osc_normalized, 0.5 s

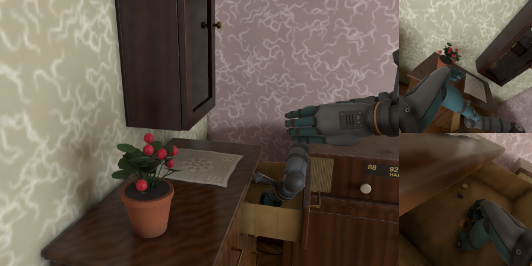R 474 -220 -3, 31 -2 -95, -9 -100 0, 25, tips 16 19 107, 16 74 108, 6 44 71, -10 41 62, -22 40 56. L 437 92 436, 4 -95 -32, -100 -5 3, 96, tips 15 12 123, 21 -106 124, 4 -106 125, -13 -107 122, -28 -104 102. Camera 718 805 649, -4 -95 -32, -100 5 -2

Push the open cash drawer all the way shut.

[-0.050, 0.019, 0.550, -0.010, -0.037, -0.024, -0.31, 0.007, -0.147, 0.109, -0.003, 0.138, 0.113, 0.000, 0.000, 0.000, -0.001, -0.001, 0.014, -0.001, 0.001, 0.010, 0.000, 0.000, 0.000, 0.000, 0.000, 0.000, -1.00, 0.000, 0.000, 0.000, 0.000, 0.000, 0.000, 0.000, 0.000, 0.000, 0.000, 0.000, 0.000, 0.000, 0.000, 0.000]
